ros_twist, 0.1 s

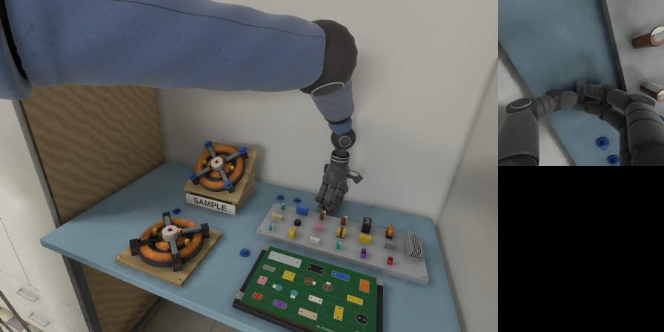R 976 -489 8, 0 0 -100, -97 26 0, 8, tips 0 -17 160, 15 14 161, -15 14 161. Base. Camera 87 -697 583, 76 48 -44, 54 -84 1

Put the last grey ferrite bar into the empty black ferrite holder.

twist: {linear: {x: 0.000, y: 0.000, z: 0.000}, angular: {x: 0.00, y: 0.00, z: 0.00}}
gripper: {position: 0.005}
thumb: {thumb_x: 0.000, thumb_y: 0.012, thumb_z: -0.008}
index: {index_x: 0.000, index_y: 0.000, index_z: 0.000}
middle: {middle_x: 0.000, middle_y: -0.009, middle_z: -0.003}
cmd_vel: {linear: {x: 0.000, y: 0.000}, angular: {z: 0.00}}
